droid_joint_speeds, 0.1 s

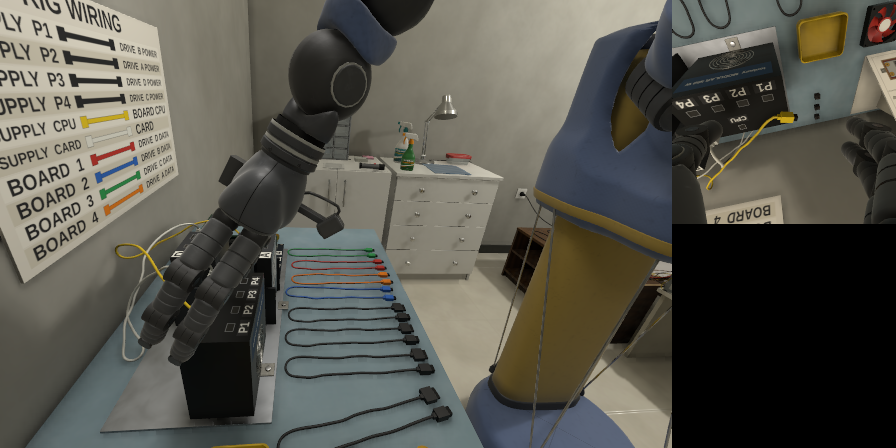R joints 146 32 112 109 13 1 131, 332 -1005 1007, 7 -46 -89, 97 -17 16, 137, tips 0 -81 177, 15 79 178, -15 79 178. Torso joints 684. Base. Camera 622 -898 1231, -91 9 -41, 6 100 7

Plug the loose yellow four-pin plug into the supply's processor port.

[0.02, 0.08, -0.16, -0.15, 0.36, 0.29, -0.66, 0.21, 0.000, 0.025, 0.007, 0.000, -0.034, 0.008, 0.000, -0.029, 0.008, 0.000, 0.000, 0.000, 0.00]
